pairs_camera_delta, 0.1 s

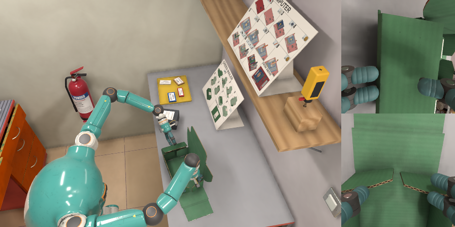R 108 383 1436, 3 68 73, -91 32 -27, 69, tips 0 -42 145, 12 45 146, -12 42 146. L 22 193 1635, 42 91 2, 17 -6 -98, 40, tips 0 29 130, 12 -28 131, -12 -28 131. Base. Camera 1404, -5 -68 -73

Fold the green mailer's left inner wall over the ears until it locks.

R: position x=+1 y=+6 z=+6 rotation rx=-0.4 ry=-0.4 rz=+0.3 grip=+6 thumb thumb_x=+0 thumb_y=-3 thumb_z=+1 index index_x=+0 index_y=+0 index_z=+0 middle middle_x=+0 middle_y=+3 middle_z=+0 | L: position x=+4 y=+15 z=-1 rotation rx=-4.7 ry=+1.3 rz=-0.9 grip=+1 thumb thumb_x=+0 thumb_y=+0 thumb_z=+0 index index_x=+0 index_y=+1 index_z=+0 middle middle_x=+0 middle_y=+0 middle_z=+0 | base forward=+0 left=+0 turn_left=+0.0
